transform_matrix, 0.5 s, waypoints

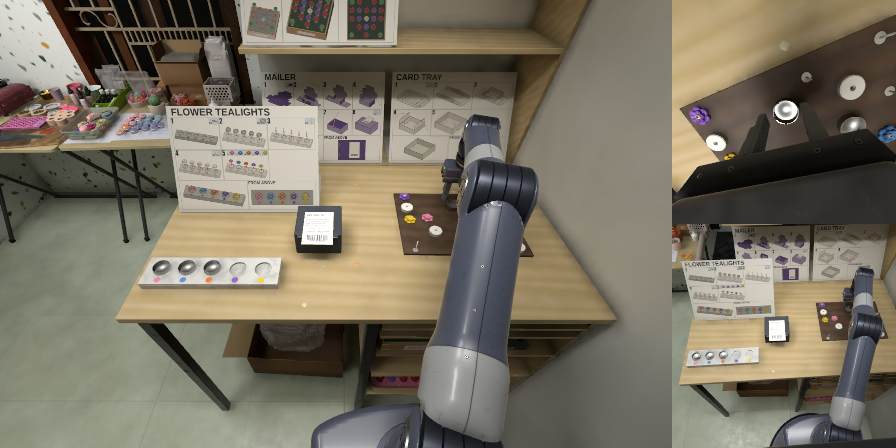R 677 -277 49, 10 -3 -99, -21 -98 1, 46. Base. Head -6 45. Camera 23 144 632, 70 -7 -71, -10 -99 0
matrix: 0.973 -0.209 0.099 0.677 -0.207 -0.978 -0.028 -0.277 0.103 0.007 -0.995 0.049; gripper: 0.046
base: 0.000 0.000 0.000
head: -0.104 0.787

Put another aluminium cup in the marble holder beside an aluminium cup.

matrix: 0.973 -0.208 0.099 0.676 -0.207 -0.978 -0.028 -0.278 0.103 0.006 -0.995 0.029
